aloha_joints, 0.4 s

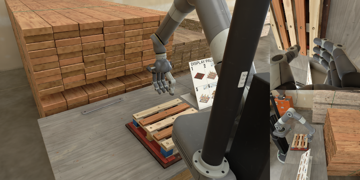R joints -5 37 2 98 -24 73 -30, 550 44 164, -28 -7 -96, 91 30 -29, 41, tips 0 -61 176, 30 4 174, 0 4 173, -30 4 174. Torso joints 855. Base. Camera -364 429 701, 85 -20 -48, -23 -97 0
[-0.090, 0.642, 0.028, 1.708, -0.416, 1.276, -0.519, 0.27, 0.000, -0.061, 0.176, 0.030, 0.004, 0.174, 0.000, 0.004, 0.173, -0.030, 0.004, 0.174, 0.855, 0.000, 0.000, 0.000]

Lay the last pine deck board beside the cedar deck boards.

[-0.092, 0.571, 0.026, 1.680, -0.457, 1.407, -0.571, 0.27, 0.000, -0.061, 0.176, 0.030, 0.004, 0.174, 0.000, 0.003, 0.173, -0.030, 0.004, 0.174, 0.855, 0.000, 0.000, 0.000]
